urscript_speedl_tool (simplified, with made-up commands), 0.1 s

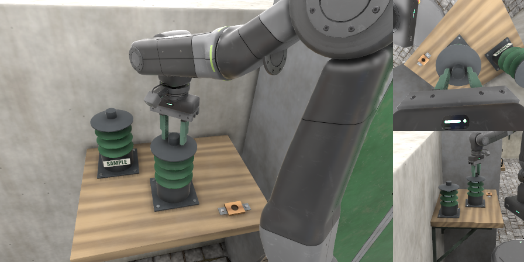R -35 391 542, 0 100 0, -92 0 39, 41. Camera 596, 3 56 83, 100 -6 0

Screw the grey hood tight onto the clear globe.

speedl(in_tool([0.005, -0.007, 0.004, 0.01, 0.01, -0.04]), a=5)
rq_move(252)
